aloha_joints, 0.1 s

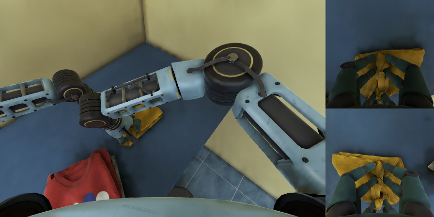R joints 94 -18 -108 83 86 -84 -37, 353 125 42, 21 -18 -96, -72 64 -28, 15, tips 18 -18 129, 19 14 128, -19 14 129, -19 -13 128. L joints 79 69 -94 123 -106 64 15, 434 216 41, 21 -18 -96, 72 -64 28, 18, tips 18 19 130, 19 -15 129, -19 -16 129, -19 15 129. Torso joints 649. Base. Head 0 56. Camera 124 3 537, 56 0 -83, 0 -100 0
[1.381, 1.208, -1.644, 2.146, -1.843, 1.125, 0.256, 0.16, 0.018, 0.019, 0.130, 0.019, -0.015, 0.129, -0.019, -0.016, 0.129, -0.019, 0.015, 0.129, 1.645, -0.309, -1.881, 1.452, 1.502, -1.471, -0.646, 0.13, 0.018, -0.018, 0.129, 0.019, 0.014, 0.128, -0.019, 0.014, 0.129, -0.019, -0.013, 0.128, 0.649, 0.000, 0.000, 0.000, 0.000, 0.978]

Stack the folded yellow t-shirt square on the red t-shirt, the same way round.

[1.420, 1.184, -1.621, 2.138, -1.786, 1.218, 0.256, 0.14, 0.018, 0.018, 0.129, 0.019, -0.014, 0.130, -0.019, -0.015, 0.130, -0.019, 0.014, 0.129, 1.660, -0.259, -1.829, 1.487, 1.532, -1.472, -0.668, 0.13, 0.018, -0.017, 0.130, 0.019, 0.013, 0.129, -0.019, 0.014, 0.129, -0.019, -0.013, 0.129, 0.649, 0.000, 0.000, 0.000, 0.000, 0.978]
